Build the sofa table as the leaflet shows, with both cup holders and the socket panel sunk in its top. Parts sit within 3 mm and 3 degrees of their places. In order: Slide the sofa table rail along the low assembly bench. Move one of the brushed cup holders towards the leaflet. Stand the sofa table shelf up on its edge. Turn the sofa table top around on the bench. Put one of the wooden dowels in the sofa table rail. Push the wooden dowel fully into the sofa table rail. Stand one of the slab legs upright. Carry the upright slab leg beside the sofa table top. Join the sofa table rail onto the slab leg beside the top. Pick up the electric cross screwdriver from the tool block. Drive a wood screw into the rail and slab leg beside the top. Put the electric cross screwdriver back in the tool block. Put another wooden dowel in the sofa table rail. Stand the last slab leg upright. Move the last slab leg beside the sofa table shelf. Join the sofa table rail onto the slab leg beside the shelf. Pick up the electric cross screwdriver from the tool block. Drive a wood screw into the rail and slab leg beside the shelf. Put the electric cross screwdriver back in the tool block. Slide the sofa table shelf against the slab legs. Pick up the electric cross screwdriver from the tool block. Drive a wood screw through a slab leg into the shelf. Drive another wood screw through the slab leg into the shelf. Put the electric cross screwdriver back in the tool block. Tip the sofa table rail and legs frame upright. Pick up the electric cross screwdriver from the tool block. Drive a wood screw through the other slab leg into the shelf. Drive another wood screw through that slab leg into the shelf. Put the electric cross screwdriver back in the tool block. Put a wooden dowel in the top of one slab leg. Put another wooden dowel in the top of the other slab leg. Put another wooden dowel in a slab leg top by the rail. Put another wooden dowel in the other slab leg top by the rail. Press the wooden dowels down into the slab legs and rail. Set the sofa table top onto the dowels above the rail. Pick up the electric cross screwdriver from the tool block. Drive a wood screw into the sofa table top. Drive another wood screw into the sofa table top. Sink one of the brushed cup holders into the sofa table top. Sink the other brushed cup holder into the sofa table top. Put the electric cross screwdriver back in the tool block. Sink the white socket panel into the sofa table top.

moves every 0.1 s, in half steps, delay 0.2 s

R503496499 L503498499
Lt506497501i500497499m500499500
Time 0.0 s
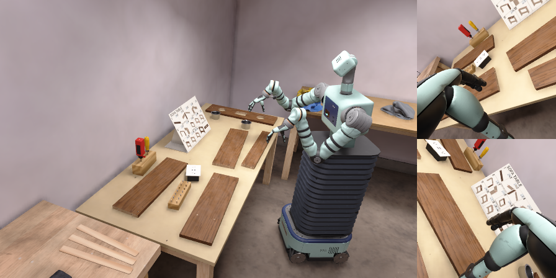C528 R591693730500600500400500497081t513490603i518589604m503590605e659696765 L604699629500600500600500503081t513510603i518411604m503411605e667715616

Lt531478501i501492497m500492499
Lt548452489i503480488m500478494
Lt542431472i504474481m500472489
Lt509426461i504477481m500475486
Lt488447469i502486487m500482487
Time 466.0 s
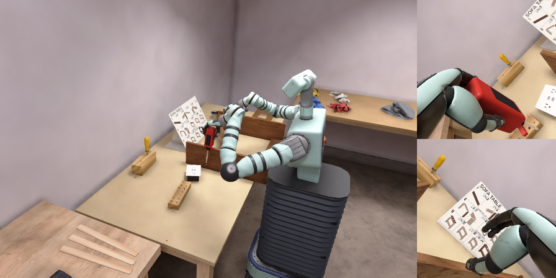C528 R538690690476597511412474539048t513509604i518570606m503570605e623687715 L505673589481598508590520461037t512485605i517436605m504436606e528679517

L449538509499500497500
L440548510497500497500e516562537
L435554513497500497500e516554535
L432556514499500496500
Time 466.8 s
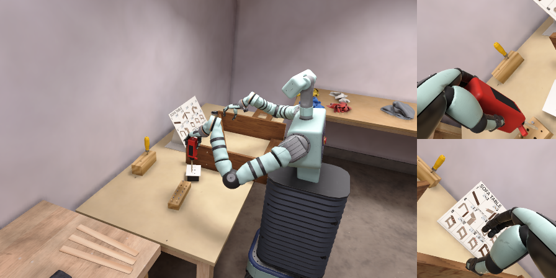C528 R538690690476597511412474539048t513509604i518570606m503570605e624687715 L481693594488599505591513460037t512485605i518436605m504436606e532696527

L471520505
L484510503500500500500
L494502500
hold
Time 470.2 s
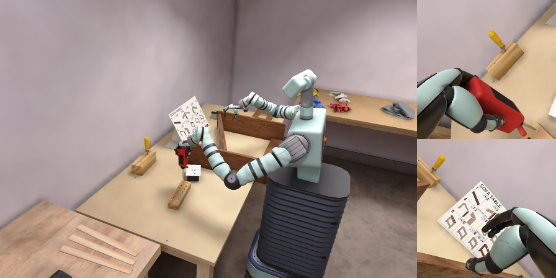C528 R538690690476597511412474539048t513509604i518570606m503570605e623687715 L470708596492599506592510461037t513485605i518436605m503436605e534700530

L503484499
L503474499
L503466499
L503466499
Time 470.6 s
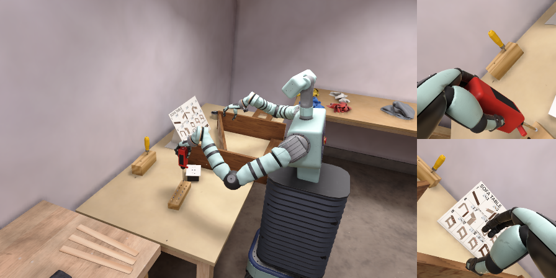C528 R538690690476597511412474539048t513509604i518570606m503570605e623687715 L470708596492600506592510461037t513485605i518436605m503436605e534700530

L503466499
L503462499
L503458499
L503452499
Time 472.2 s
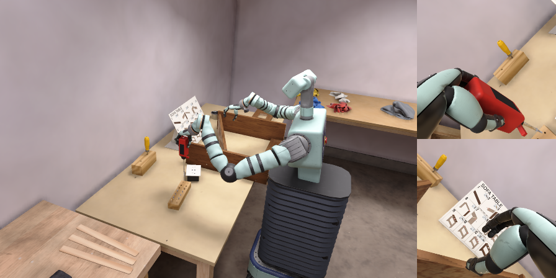C528 R540691689477597510411475539048t513509604i518570606m503570605e626687714 L472691594493600505592509461037t513485605i518436605m503436605e531690532

Li499510499m501513497 B445498501
B441498501
B440498502
B443498502
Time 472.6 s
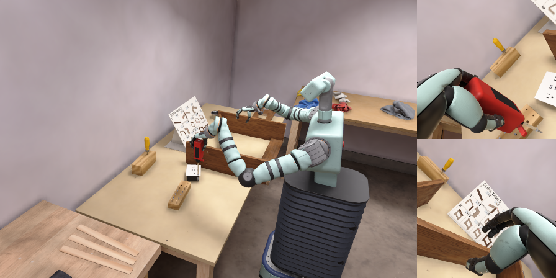C528 R562689679476597511411474538048t513509604i518570606m503570605e644687707 L494690585492599506592510461037t513485605i518435605m503436605e550690524

B449499501
B457499501
B468499501
B481499500
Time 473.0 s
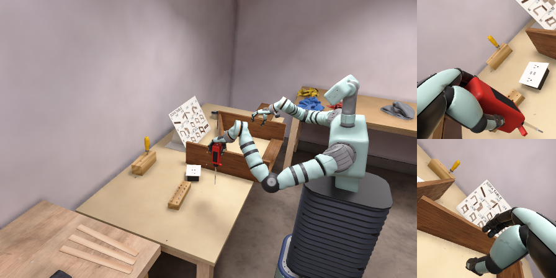C528 R584689670476597510411474538048t513509604i518570606m503570605e667687697 L517690575492599506592510462037t513485605i517436605m503436605e574690514

hold
hold
L497498501
hold
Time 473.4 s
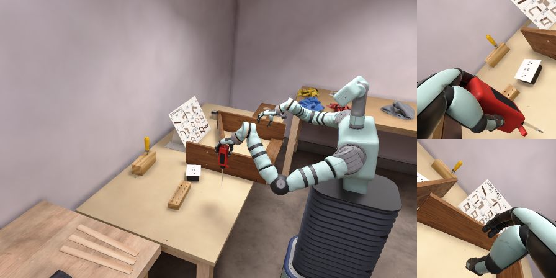C528 R591690668476597510411474538048t513509604i518570606m503570605e675687694 L523690573492599506592510462037t513485605i517436605m503436605e583690511

hold
hold
hold
hold
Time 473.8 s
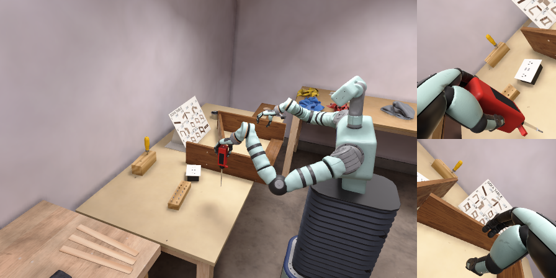C528 R590690668476597511411474538048t513509604i518570606m503570605e675687694 L523690573492599506592510462037t513485605i517436605m503436605e582690511

hold
hold
R504500499 L505496497
R503514499500500500500e501494511 L503512499e492506491
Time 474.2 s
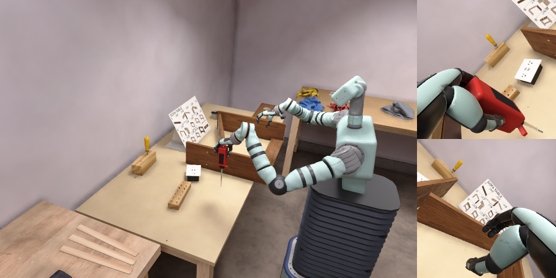C528 R590690668476597510411474538048t513509604i518570606m503570605e675687694 L523690573492600506592510462037t513485605i517436605m503436605e582690511

R501530498e501494523 L500530500e485516482
R500538500e498502525 L500538500e479522481
R500530500e497498522 L500528500e478514478
R504512499e501486517 L503508499e482494477
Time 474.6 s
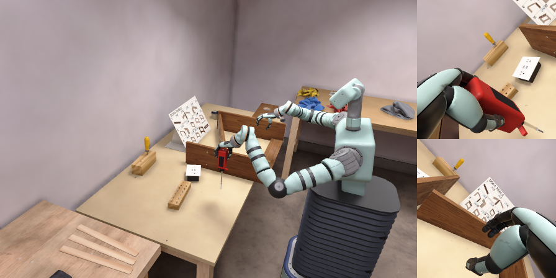C528 R590695668477597511411474538048t513509604i518570606m503570605e676687696 L523696573492600505592510462037t513485605i517436605m503436605e581693508

R507494498e501480509 L508490496e491480482
R508488496e499488502 Le498484493
hold
hold
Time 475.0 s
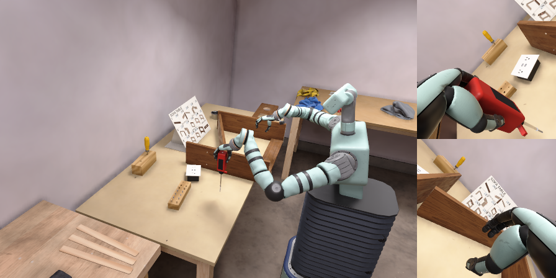C528 R590698668476597511411474538048t513509604i518570606m503570605e677684700 L523699573491599505592510462037t513485605i517436605m503436605e578692503

hold
R503502499497502501500 L503498499503500499500
R507502498494506500500 L508498496504502499500
R511506497487510500500 L513500494509502499500
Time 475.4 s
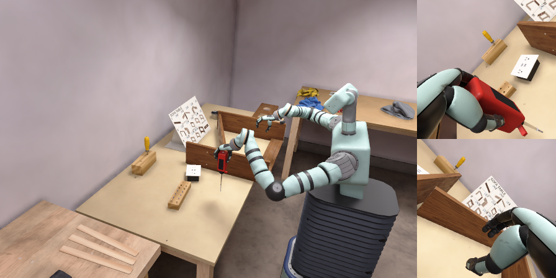C528 R590698668476597510411474538048t513509604i518570606m503570605e677683700 L523699573492600506592510462037t513485605i517436605m503436605e578692503

R514510496481512500500 L515502492513502498500
R516514495477516499500 L518506489516504497500
R518518495473520498500 L521508488520506496500
R521520494471520499500 L521510488522504497500
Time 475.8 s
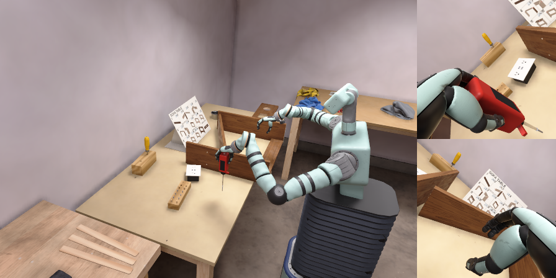C528 R592701667477597501415479548048t513509604i518570606m503570605e678684701 L525700572493599514591512461037t513485605i517436605m503436605e579694499

R521520494471520499500 L521510488520504496500
R522520497469520498500 L521512488520506496500
R522520497469522498500 L521512488522506497500
R521520494471522499500 L521512488522504497500
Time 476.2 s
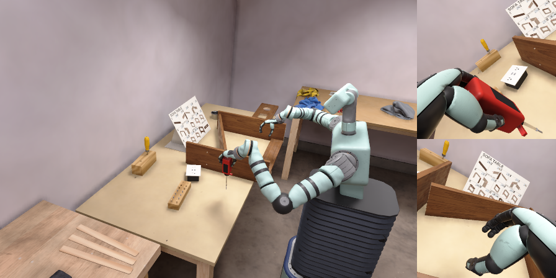C528 R596706665477596483424493564048t513509604i518570606m503570605e682685701 L530703570497595530590515460037t512485605i517436605m503436605e584701492

R521520494471520499500 L521514488520504496500
R520522496471520499500 L522514490521506494500
R521522494471522499500 L522516490521506494500
R523520495469522498500 L523516488520504496500
